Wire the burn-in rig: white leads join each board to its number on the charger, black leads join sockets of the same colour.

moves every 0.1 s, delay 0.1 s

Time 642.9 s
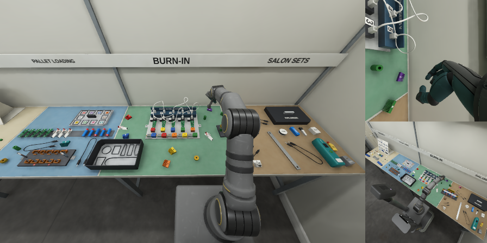C547 R553631422547584527451500587010t514523590i514556592m505536562e542567313 E500548

B509493445
B510492434
B511491427
B511490424
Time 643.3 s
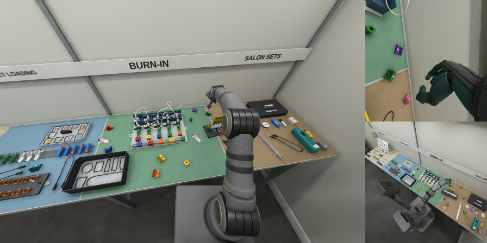C547 R553631422547584527451500587010t514523590i514556592m505536562e540567312 E500548

B512490425
B511491428
B510492434
B508493444
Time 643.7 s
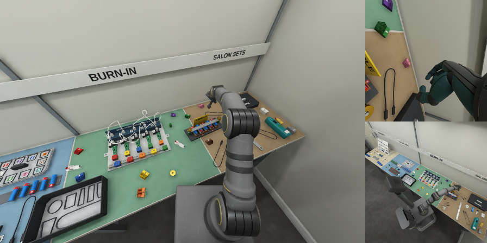C547 R553631422547584527451500587010t514523590i514556592m505536562e541567312 E500548

B507494456
B505496470
B502499485
R500499499
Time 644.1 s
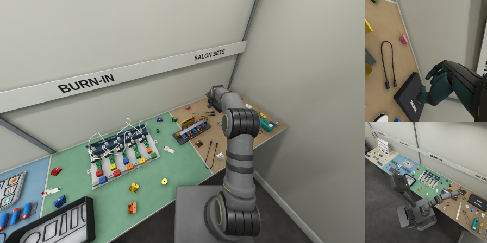C547 R553632422547584527451500587010t514523590i514556592m505536562e542567312 E500548

hold
hold
hold
R500508501
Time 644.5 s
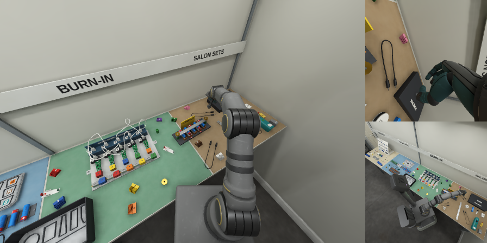C547 R553631422547584527451500587010t514523590i514556592m505536562e542567313 E500548

R500516501
R500528503
R500536503
R500542504
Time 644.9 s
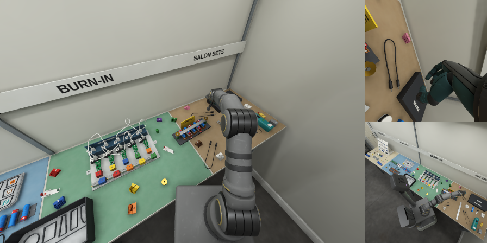C547 R553638422547584527451500587010t514523590i514556592m505536562e542569314 E500548

R500545504
R501541504
R500535503
R500525502
